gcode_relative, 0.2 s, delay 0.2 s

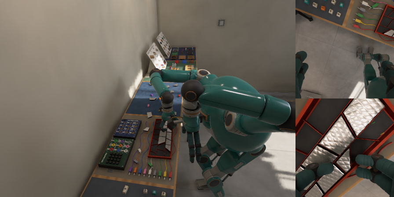R 382 14 26, -2 -1 -100, -87 -49 2, 33, tips 0 -26 130, 12 25 131, -12 25 131. L 368 378 266, 0 0 -100, 0 -100 0, 126, tips 0 75 145, 12 -74 147, -12 -74 147. Base. Camera 535 865 786, -4 -85 -52, -99 9 -8

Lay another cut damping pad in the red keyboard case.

T1 G91 G1 X-8.7 Y-51.2 Z9.5 A-0.1 B0.1 C-11.5 S42.9
